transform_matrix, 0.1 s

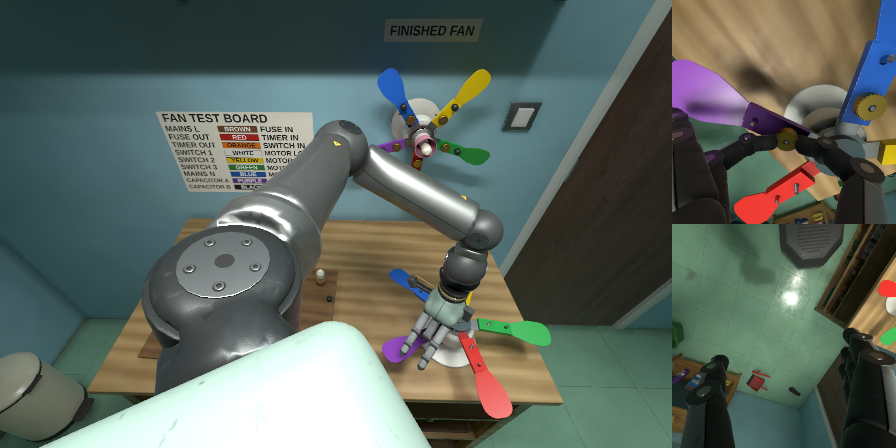R 522 -270 453, 0 0 -100, 0 100 0, 126, tips 0 -75 145, 23 74 147, 0 74 147, -23 74 147. L 458 286 115, -6 -3 -100, 94 34 -6, 17, tips 0 21 128, 23 -103 129, 0 -14 129, -23 -103 128. Base. Head 64 42. Camera 93 75 783, 32 66 -67, 90 -44 0
right matrix: -1.000 0.000 -0.002 0.522 0.000 1.000 -0.001 -0.270 0.002 -0.001 -1.000 0.453; gripper: 0.126; thumb: 0.000 -0.075 0.145; index: 0.023 0.074 0.147; middle: 0.000 0.074 0.147; ring: -0.023 0.074 0.147
left matrix: -0.345 0.937 -0.055 0.458 0.939 0.344 -0.029 0.286 -0.008 -0.062 -0.998 0.115; gripper: 0.017; thumb: 0.000 0.021 0.128; index: 0.023 -0.103 0.129; middle: 0.000 -0.014 0.129; ring: -0.023 -0.103 0.128
base: 0.000 0.000 0.000
head: 1.114 0.739

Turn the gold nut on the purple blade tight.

right matrix: -1.000 0.000 -0.001 0.522 0.000 1.000 0.000 -0.270 0.001 0.000 -1.000 0.453
left matrix: 0.150 0.987 -0.061 0.457 0.989 -0.150 0.012 0.287 0.002 -0.062 -0.998 0.113; gripper: 0.002; thumb: 0.000 0.014 0.125; index: 0.023 -0.106 0.126; middle: 0.000 -0.005 0.126
